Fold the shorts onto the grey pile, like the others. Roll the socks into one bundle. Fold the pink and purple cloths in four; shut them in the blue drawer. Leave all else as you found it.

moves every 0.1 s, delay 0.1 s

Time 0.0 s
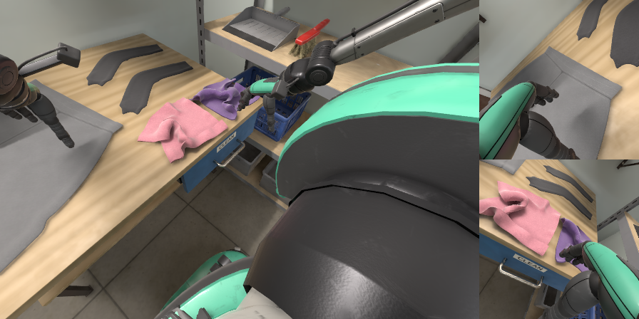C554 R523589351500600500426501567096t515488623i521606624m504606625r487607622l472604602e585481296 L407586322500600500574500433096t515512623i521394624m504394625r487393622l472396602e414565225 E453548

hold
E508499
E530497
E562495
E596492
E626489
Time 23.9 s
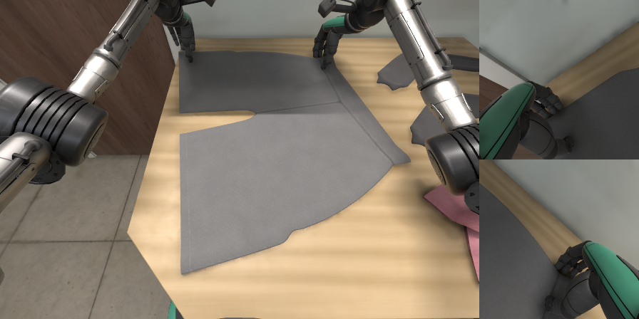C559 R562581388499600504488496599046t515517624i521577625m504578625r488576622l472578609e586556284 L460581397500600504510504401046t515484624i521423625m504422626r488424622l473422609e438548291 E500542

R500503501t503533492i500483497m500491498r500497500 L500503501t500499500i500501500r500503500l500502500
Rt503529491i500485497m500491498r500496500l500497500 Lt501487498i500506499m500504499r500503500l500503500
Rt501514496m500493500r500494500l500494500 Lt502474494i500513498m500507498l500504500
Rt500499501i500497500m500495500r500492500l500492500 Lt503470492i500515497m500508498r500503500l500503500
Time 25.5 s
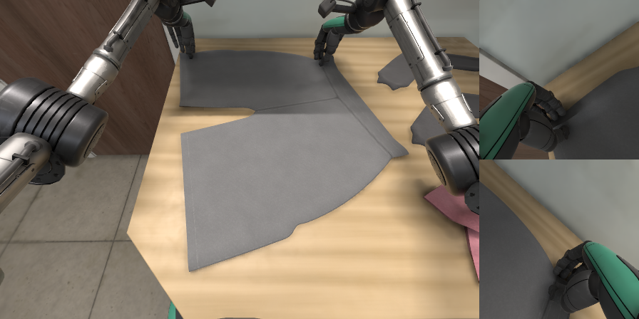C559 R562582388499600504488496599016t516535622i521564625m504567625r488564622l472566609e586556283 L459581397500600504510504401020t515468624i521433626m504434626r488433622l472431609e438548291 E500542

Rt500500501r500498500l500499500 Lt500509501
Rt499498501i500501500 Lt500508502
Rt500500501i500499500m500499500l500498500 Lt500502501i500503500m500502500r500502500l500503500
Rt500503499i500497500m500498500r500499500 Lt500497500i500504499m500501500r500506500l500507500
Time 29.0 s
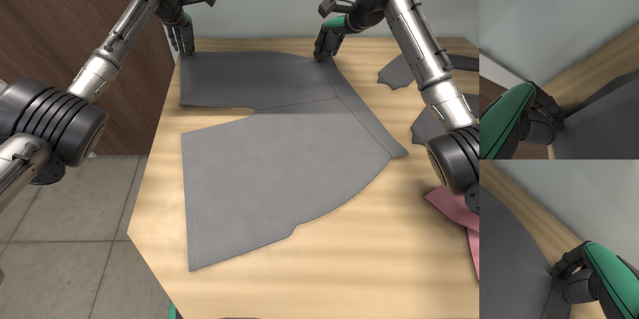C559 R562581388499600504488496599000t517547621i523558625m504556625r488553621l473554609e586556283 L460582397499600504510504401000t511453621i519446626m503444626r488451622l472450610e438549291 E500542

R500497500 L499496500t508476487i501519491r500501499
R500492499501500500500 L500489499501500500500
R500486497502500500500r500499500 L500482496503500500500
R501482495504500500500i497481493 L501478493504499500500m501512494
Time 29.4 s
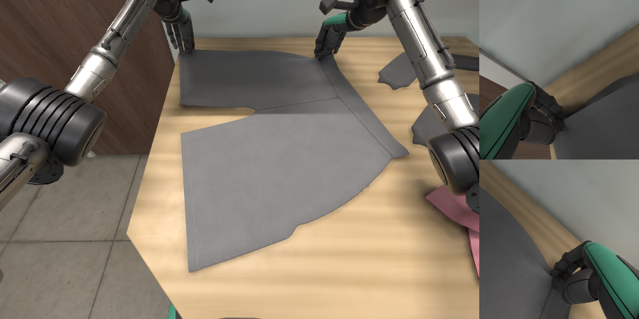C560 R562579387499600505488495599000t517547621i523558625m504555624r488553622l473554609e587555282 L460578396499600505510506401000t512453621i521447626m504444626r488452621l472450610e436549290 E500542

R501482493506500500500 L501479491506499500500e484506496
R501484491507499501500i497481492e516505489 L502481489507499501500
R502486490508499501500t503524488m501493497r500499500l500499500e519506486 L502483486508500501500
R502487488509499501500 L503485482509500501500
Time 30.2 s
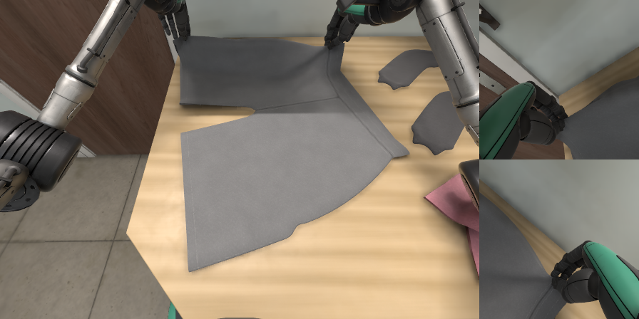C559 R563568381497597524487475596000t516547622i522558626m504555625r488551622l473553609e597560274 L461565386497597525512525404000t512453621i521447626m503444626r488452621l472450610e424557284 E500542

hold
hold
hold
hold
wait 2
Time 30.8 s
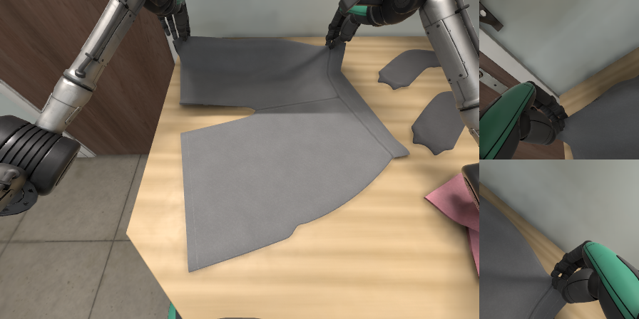C560 R563568380496597525487474596000t516547622i522558626m504555625r488551622l473553609e599560273 L462565385497597526512526404000t512453621i521447626m503444626r488452621l472450610e423558283 E500542

R501497498501500500500 L501497496501500500500
R501494495503500500500 L501493491502500500500
R502489490505499501500 L502486483504499500500
R503485487506499501500 L503481476506499501500
R504484484507499501500 L505479471507499501500
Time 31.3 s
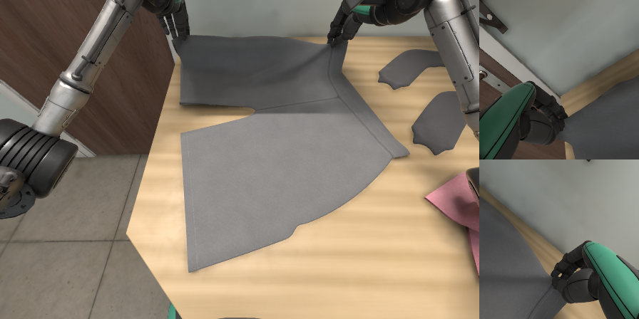C560 R563565378495595530486470594000t516547622i522558626m504555625r488551622l473553609e602561269 L462562381496595530512530405000t512453621i521447626m503444626r488452621l472450610e420560281 E500542

R504483483508499501500 L505480469508499501500
R503485483508498501500 L506480469508498501500e487504492
R504486483508498501500 L506481468507498501500
R504489482507499501500 L506483468507499501500
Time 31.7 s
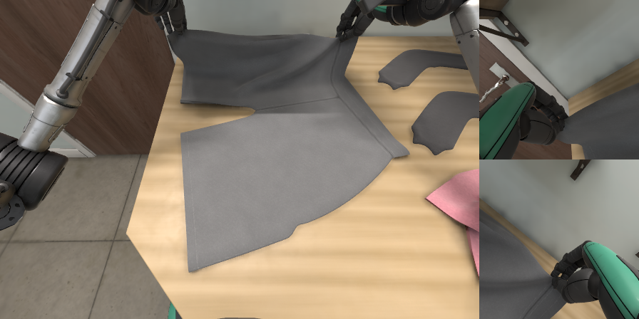C560 R565558372494591540485459590000t516547622i521558626m504555625r488551622l473553609e608562262 L465553369494591540514541410000t512453621i522447626m503444626r488452621l472450610e415562278 E500542

R504490481506499501500 L506484467506499501500
R504491481503499501500 L506486467
R504491482501499501500 L506486467501499500500
R505493482500499500500 L507487467500499500500
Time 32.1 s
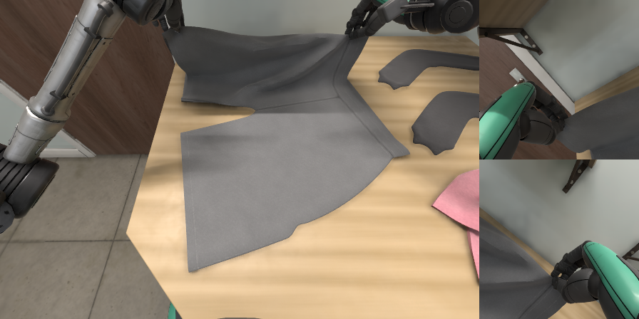C560 R566554365492588547484453587000t516547622i521558626m504555625r488551622l473553609e612562256 L467548358493588547514547413000t512453621i522447625m503444626r488452621l472450610e413563276 E500542

R504493481500498500500 L507487467499499500500
R505493480 L507488466499498500500e503495504
R505494479 L507488465
R505496479499499500500 L507490466
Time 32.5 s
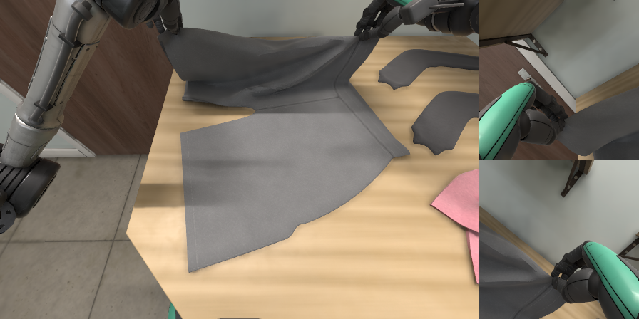C560 R568552358491588547483452586000t516547622i521558626m504555625r488551622l473553609e617560250 L470543344492588547516547413000t512453621i522447626m503444626r488452621l472450610e413563276 E500542

R505497481 L507492468499499501500
R504498486 L506494475
R502499490500499500500 L504496483
hold
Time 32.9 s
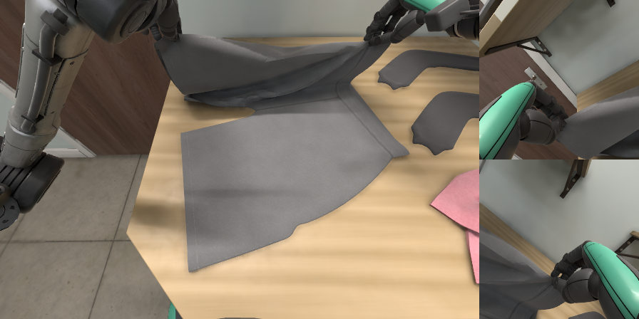C559 R570550350491588546482453586000t516547622i521558626m504555625r488551622l473553609e621556242 L473539331491588546517547413000t512453621i522447626m503444626r488452621l472450610e416562278 E500542

L500499497
hold
hold
hold
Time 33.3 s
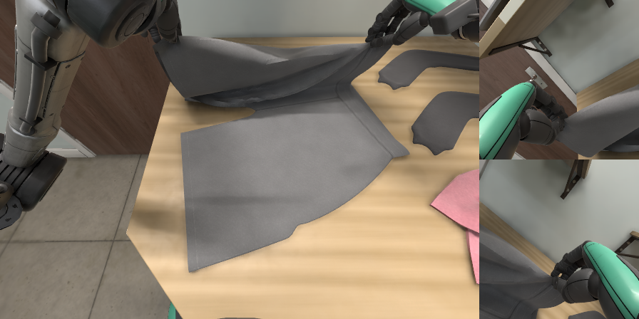C560 R570550349490588546481453586000t516547622i521558626m504555625r488551622l473553609e622556242 L473539330491588546517547413000t512453621i522447626m503444626r488452621l472450610e416562278 E500542

hold
hold
L500500500
R501500500e500496498 L501501500e497497497
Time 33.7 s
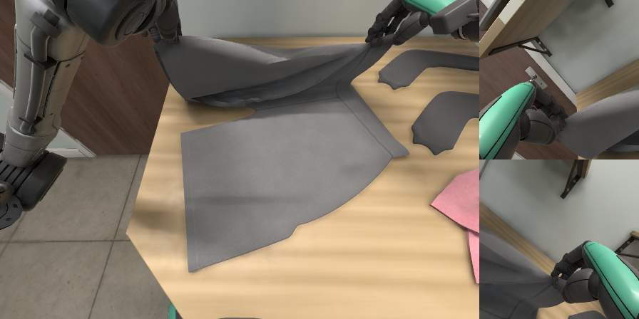C560 R570550349490588546482453586000t516547622i521558626m504555625r488551622l473553609e622556242 L473539330491588546517547413000t512453621i522447626m503444626r488452621l472450610e416562278 E500542

R501501500e500494496 Le496495494
Re499491494 L500500500e494493490
Re498491494 Le494492487
R499500499e497489493 Le493489484
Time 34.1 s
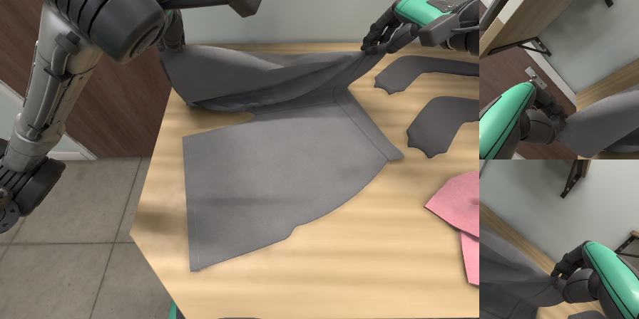C559 R570554351490588546482453586000t516547622i521558626m504555625r488551622l473553609e621558242 L473543332491588546517547413000t512453621i522447626m503444626r488452621l472450610e415564278 E500542

Re496487492 Le492487482
Re496486491 Le491485481
Re495485491 Le492484480
Re495484491 Le492483480
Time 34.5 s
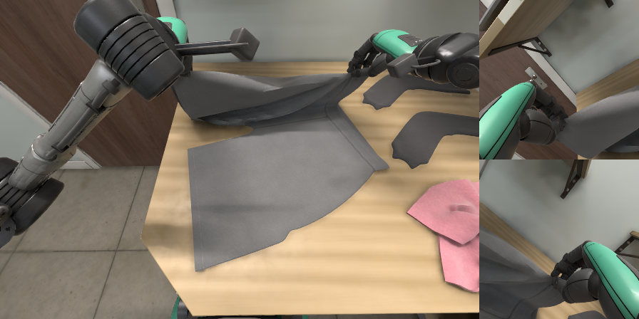C556 R570564356490588546482453586000t516547622i521558626m504555625r488551622l473553609e620563244 L473553336491588546517547413000t512453621i522447626m503444626r488452621l472450610e412569276 E500542

Re495484492 Le493481481
Re494485492 Le493482482
Re494485493 Le494481483
Re494485493 Le495481484
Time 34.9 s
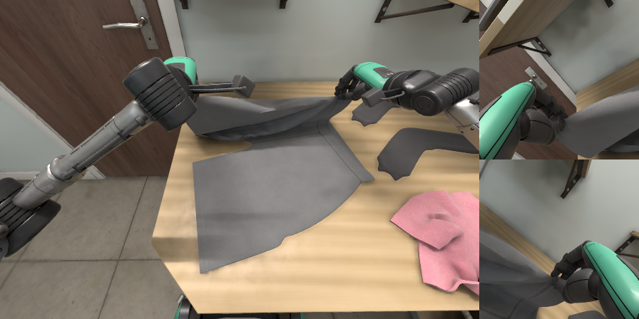C553 R570577361490588546481453586000t516547622i521558626m504555625r488551622l473553609e618568245 L473566342491588546517547413000t512453621i522447626m503444626r488452621l472450610e409572273 E500542

Re494485494 Le496481485
Re494486494 L500499500e497482486
R500499500e495488495 Le497485489
Re496491497 Le498488492
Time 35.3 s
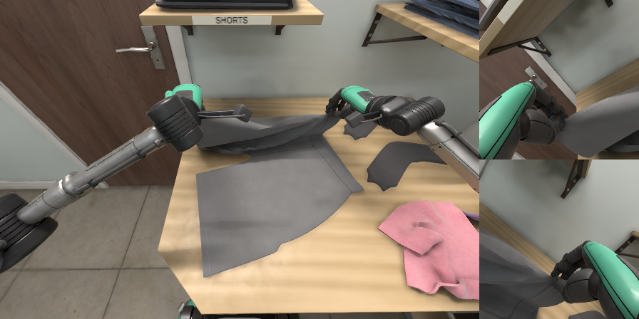C550 R570587366490588546482453586000t516547622i521558626m504555625r488551622l473553609e615572247 L473576347491588546517547413000t512453621i522447626m503444626r488452621l472450610e407575272 E500542

R500499500e497493498 L500500499e498492494
Re498495498 L500498500e499494496
Le499496498
hold
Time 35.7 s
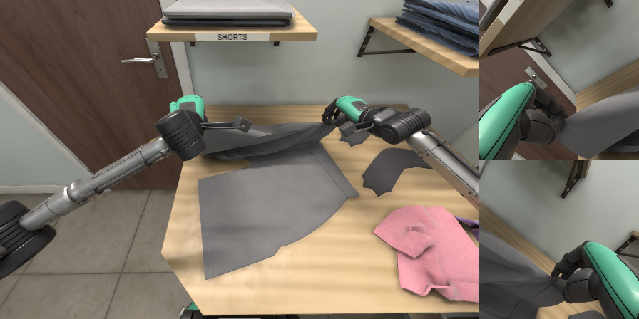C549 R570591367490588546482453586000t516547622i521558626m504555625r488551622l473553609e614574248 L473580348491588546516547413000t512453621i522447626m503444626r488452621l472450610e407576271 E500542

hold
hold
Re500497499 Le500498498
L500499499
Re499496499 Le499495497
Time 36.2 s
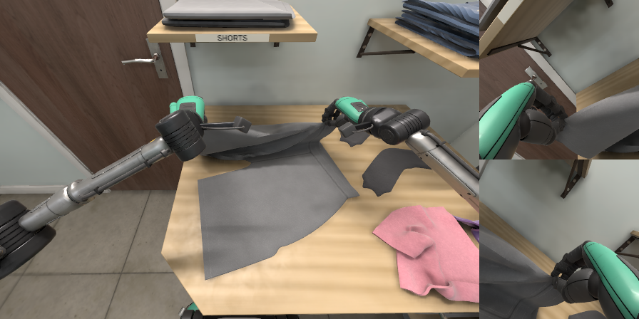C549 R570591367490588546482453586000t516547622i521558626m504555625r488551622l473553609e614574248 L473580348491588546516547413000t512453621i522447626m503444626r488452621l472450610e407576271 E500542

R500501499
Re498496498 Le499494497
hold
Re498495499 Le500494496
